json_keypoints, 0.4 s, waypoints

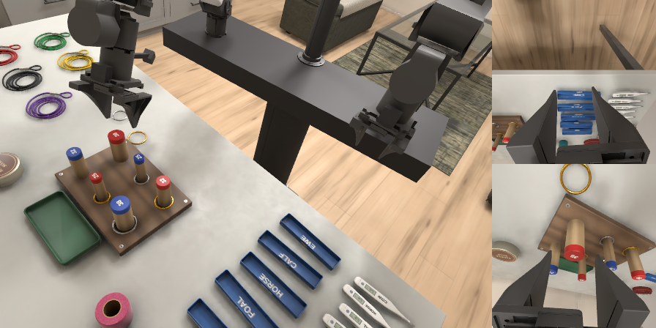R 552 -164 108, 45 12 -89, -28 96 -1, 59. L 316 291 162, 23 -2 -97, 4 100 -1, 48. Camera 853 284 574, -60 -28 -75, -56 81 14
{"right": {"points": [497.9, -178.4, 214.5, 562.5, -201.8, 108.4, 540.7, -125.4, 108.0]}, "left": {"points": [287.7, 293.3, 278.8, 317.0, 324.9, 161.8, 314.0, 257.4, 162.4]}}

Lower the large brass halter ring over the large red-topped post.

{"right": {"points": [469.6, -198.7, 163.6, 523.4, -219.3, 51.1, 494.3, -145.7, 51.5]}}
